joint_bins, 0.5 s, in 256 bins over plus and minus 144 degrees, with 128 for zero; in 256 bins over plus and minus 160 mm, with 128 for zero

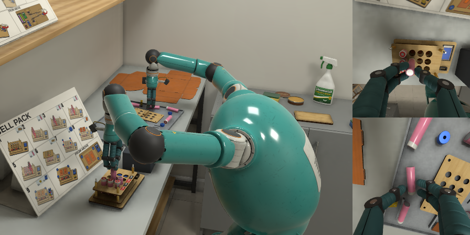R joints 66 88 -25 86 89 -100 -90, 510 -485 35, 1 0 -100, -26 96 -1, 22, tips 0 -20 145, 12 19 147, -12 19 147. L joints 128 84 -81 116 -70 97 -35, 440 251 122, -2 8 -100, -9 -99 -8, 9, tips 0 14 145, 12 -13 146, -12 -11 147. Torso joints 381. Base. Camera 28 1426 858, 17 -90 -41, -98 -21 6

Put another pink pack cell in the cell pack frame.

127 127 128 128 127 129 128 44 128 128 128 128 128 128 128 128 128 127 128 128 128 127 127 128 0 128 128 128 128 128 128 128 128 128 128 128 128 128
